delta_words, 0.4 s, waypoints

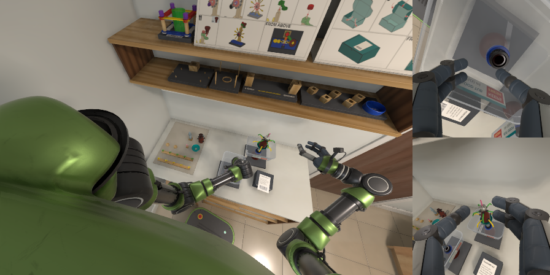R 466 564 324, -19 34 92, 98 12 16, 32, tips 0 -25 145, 12 24 147, -12 24 147. L 188 904 323, 1 100 0, -13 0 99, 41, tips 0 31 145, 12 -28 147, -12 -28 147. Base. Camera 1060, 0 83 55, 100 0 0

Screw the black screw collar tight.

R right 0 tipaway 0 open 1t500500500i500500500m500500500 L left 15 down 12 away 32 ccw 30 open 2t500500500i500498500m500499500 B500500500
